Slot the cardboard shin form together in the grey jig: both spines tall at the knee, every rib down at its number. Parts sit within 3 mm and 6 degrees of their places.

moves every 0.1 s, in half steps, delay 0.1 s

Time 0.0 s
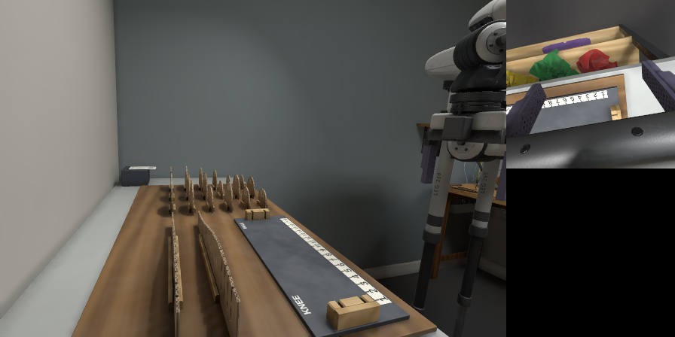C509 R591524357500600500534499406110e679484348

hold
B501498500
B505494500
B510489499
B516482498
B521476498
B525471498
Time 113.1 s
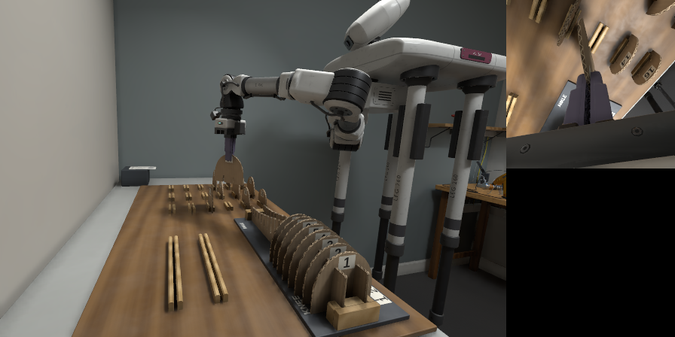C509 R485528450500600500541500591003e558480398

R566486379500452498500
R566486379500454500500
R566486379500454498500
R567486381498456498500
R567486381498458498500
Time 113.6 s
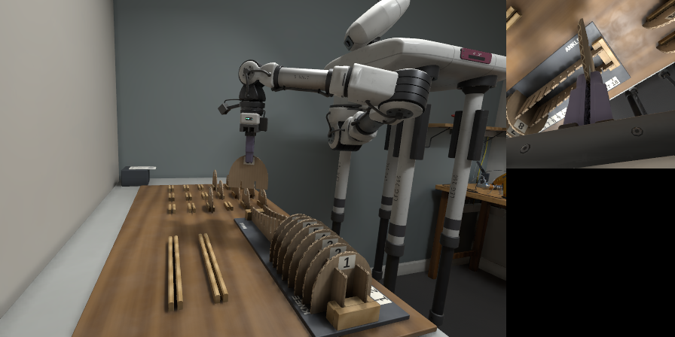C509 R501525420500600500502500600003e587480395

R567486381498462500500
R566486379500466500500
R565490381500470500500
R562498387500474500500
R552510405498482498500
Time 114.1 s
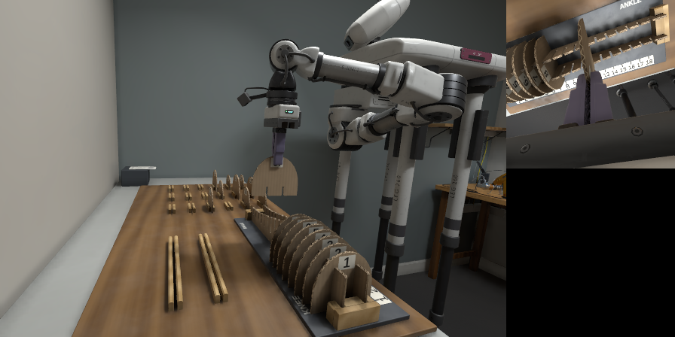C509 R518522391500600501473499596003e606481397

R541520427498490498500
R523526454
R513526478500498500500
R503518493
hold
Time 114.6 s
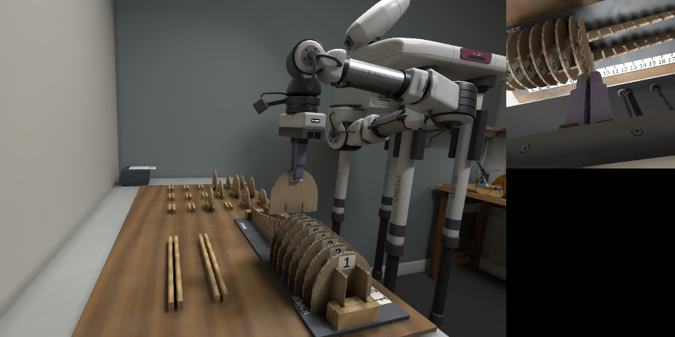C509 R524527380500600500469500595003e611485398

hold
hold
R500508500498500500500
R500516500
R500522500
R498524500
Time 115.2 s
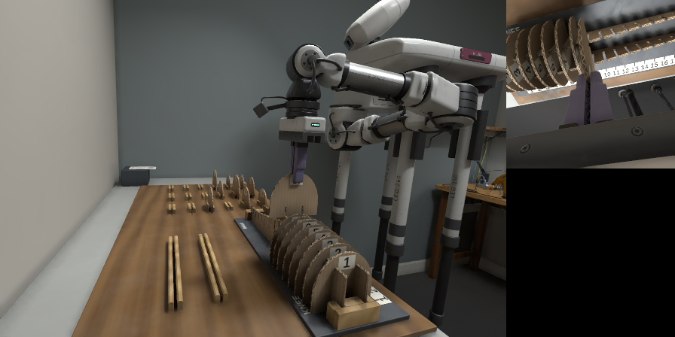C509 R524529380500600499469501595003e611486397

R498528500
R500530500
R500540500
R500550500
R498556500e505536495
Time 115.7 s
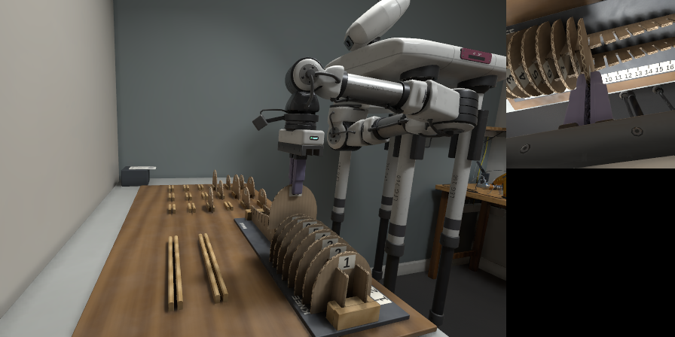C509 R524537380500600499469501595003e612490397

R500558500
R500554500
R500546500
R500534500
R500524502
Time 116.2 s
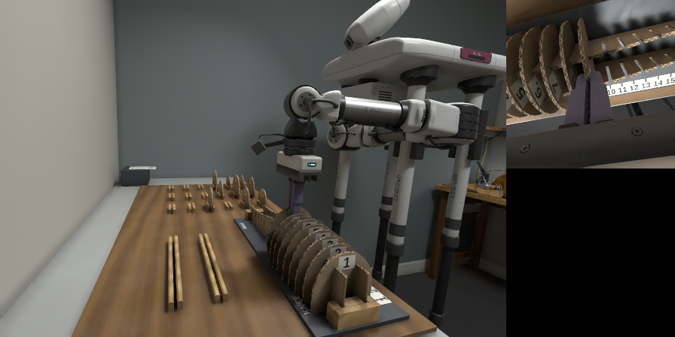C509 R524549380500600499469501595003e612496396

R500516502
hold
hold
R500504500
R500500500500502500511
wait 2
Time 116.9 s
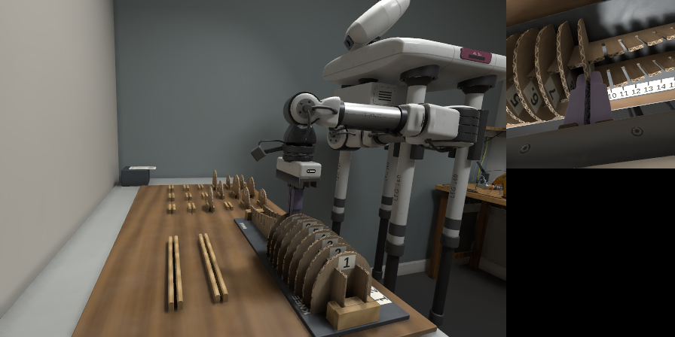C509 R524550380500600499469501595003e612496396

hold
R500498500
hold
R500494500
R500474500
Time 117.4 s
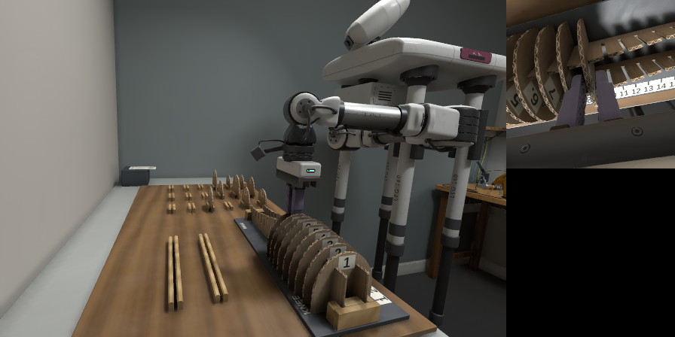C509 R524550380500600499469501595014e612496396

R500448500
R499414504
R498394510
R492402526500506500500
R485430545500512500500
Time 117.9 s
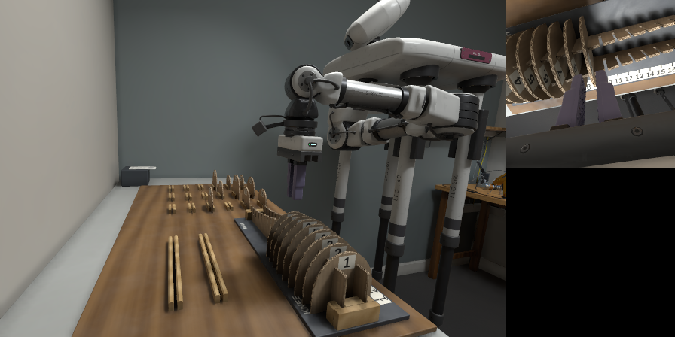C509 R523532381500600499469501595014e611486397

R473468577502522500500
R465498602502530500500
R460516621500540500500
R457520630500548500500
R458520634500554500500
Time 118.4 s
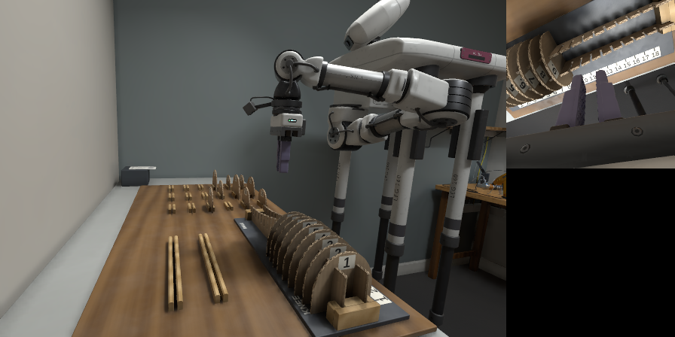C509 R516527404500600498494502600014e603483396

R457520632502558500500
R455518632502562500500
R455518632502564500500
R457520632502564500500e388510497
R457520632502564500500e379512504
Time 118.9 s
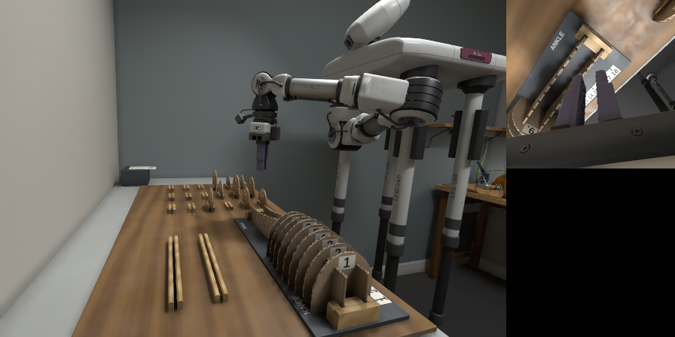C509 R505532437500600499545501589014e580484393

R457520632502562500500
R457518630500560500500
R457518630500556502500
R457518630500552502500
R457520628502546500500
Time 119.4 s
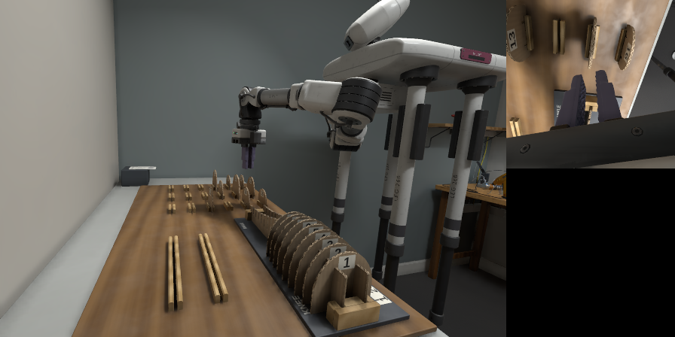C509 R494537470499600499583501555014e547485401

R460522621502540500500
R465524604502528500500
R475524585502518502500
R482522555
R489520532500504500500
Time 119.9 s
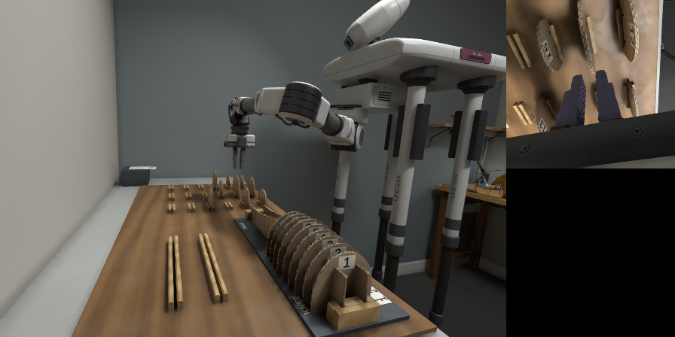C509 R486543496500600500595500531014e524486416

R494512513500500500500
R499506504
hold
hold
hold
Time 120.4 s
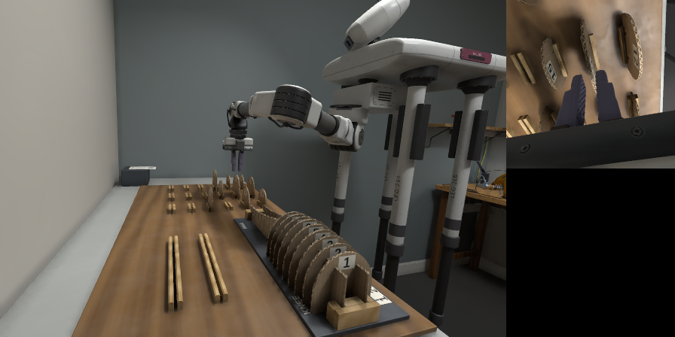C509 R485545499500600500595500531014e523487417

R500514500
R500528500
R500534500
R500530500
R500522500
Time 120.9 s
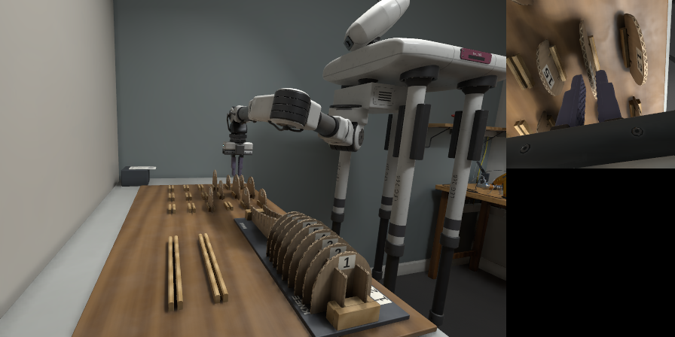C509 R485551499500600500595500531014e522489417

R500514500500500500486
R500506500
R500502500
hold
hold
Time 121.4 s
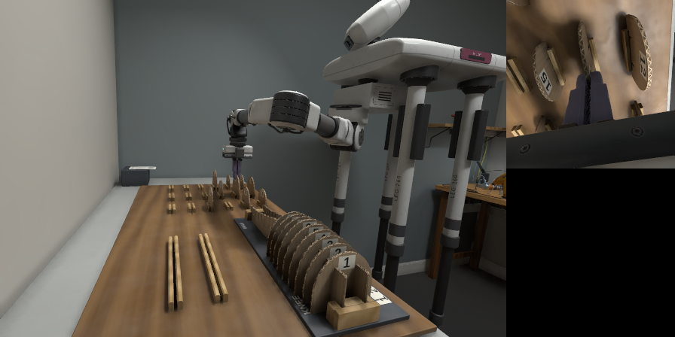C509 R485553499500600500595500531003e522490417

hold
R500496498
R500476498
R500448498
R502414488500498500500e517464493
R510394470500492500500e532458485
